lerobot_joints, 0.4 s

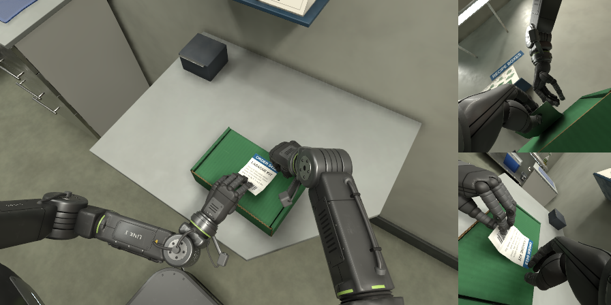R joints 72 30 -83 77 90 -52 -35, 587 -63 114, 7 -6 -100, 27 96 -4, 9, tips 13 29 105, 17 50 105, 4 50 105, -10 51 102, -23 52 92. L joints 19 14 -68 98 -74 -67 90, 504 -19 110, 86 0 -51, -51 0 -86, 0, tips 13 -37 103, 19 -46 105, 3 -46 104, -10 -47 101, -23 -44 92. Torso joints 776. Base. Camera 329 -186 751, 30 35 -89, 65 -76 -8
{"right_j1.pos": 72.1, "right_j2.pos": 30.0, "right_j3.pos": -83.2, "right_j4.pos": 76.7, "right_j5.pos": 90.4, "right_j6.pos": -51.9, "right_j7.pos": -35.3, "right_grip.pos": 11, "right_thumb_x.pos": 12.8, "right_thumb_y.pos": 28.6, "right_thumb_z.pos": 104.5, "right_index_x.pos": 17.4, "right_index_y.pos": 49.6, "right_index_z.pos": 105.5, "right_middle_x.pos": 3.7, "right_middle_y.pos": 50.1, "right_middle_z.pos": 105.1, "right_ring_x.pos": -10.2, "right_ring_y.pos": 50.6, "right_ring_z.pos": 102.0, "right_little_x.pos": -23.3, "right_little_y.pos": 52.0, "right_little_z.pos": 91.6, "left_j1.pos": 18.9, "left_j2.pos": 14.3, "left_j3.pos": -67.8, "left_j4.pos": 98.4, "left_j5.pos": -73.5, "left_j6.pos": -67.2, "left_j7.pos": 90.4, "left_grip.pos": 0, "left_thumb_x.pos": 12.8, "left_thumb_y.pos": -37.5, "left_thumb_z.pos": 103.1, "left_index_x.pos": 18.5, "left_index_y.pos": -46.1, "left_index_z.pos": 104.7, "left_middle_x.pos": 3.1, "left_middle_y.pos": -46.1, "left_middle_z.pos": 104.4, "left_ring_x.pos": -10.0, "left_ring_y.pos": -46.7, "left_ring_z.pos": 101.1, "left_little_x.pos": -22.7, "left_little_y.pos": -44.2, "left_little_z.pos": 92.0, "t1.pos": 775.5, "forward.pos": 0.0, "left.pos": 0.0, "turn_left.pos": 0.0}

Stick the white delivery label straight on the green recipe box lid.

{"right_j1.pos": 70.0, "right_j2.pos": 23.8, "right_j3.pos": -84.6, "right_j4.pos": 73.0, "right_j5.pos": 86.7, "right_j6.pos": -49.0, "right_j7.pos": -32.3, "right_grip.pos": 11, "right_thumb_x.pos": 12.9, "right_thumb_y.pos": 29.3, "right_thumb_z.pos": 104.9, "right_index_x.pos": 17.5, "right_index_y.pos": 50.1, "right_index_z.pos": 105.4, "right_middle_x.pos": 3.7, "right_middle_y.pos": 50.1, "right_middle_z.pos": 105.1, "right_ring_x.pos": -10.2, "right_ring_y.pos": 50.7, "right_ring_z.pos": 102.0, "right_little_x.pos": -23.2, "right_little_y.pos": 52.1, "right_little_z.pos": 91.6, "left_j1.pos": 18.9, "left_j2.pos": 14.3, "left_j3.pos": -67.7, "left_j4.pos": 98.5, "left_j5.pos": -73.5, "left_j6.pos": -67.2, "left_j7.pos": 90.3, "left_grip.pos": 0, "left_thumb_x.pos": 12.8, "left_thumb_y.pos": -44.2, "left_thumb_z.pos": 100.6, "left_index_x.pos": 17.6, "left_index_y.pos": -38.7, "left_index_z.pos": 101.8, "left_middle_x.pos": 3.5, "left_middle_y.pos": -41.4, "left_middle_z.pos": 101.7, "left_ring_x.pos": -10.7, "left_ring_y.pos": -45.9, "left_ring_z.pos": 101.4, "left_little_x.pos": -23.5, "left_little_y.pos": -44.0, "left_little_z.pos": 92.0, "t1.pos": 775.2, "forward.pos": 0.0, "left.pos": 0.0, "turn_left.pos": 0.0}
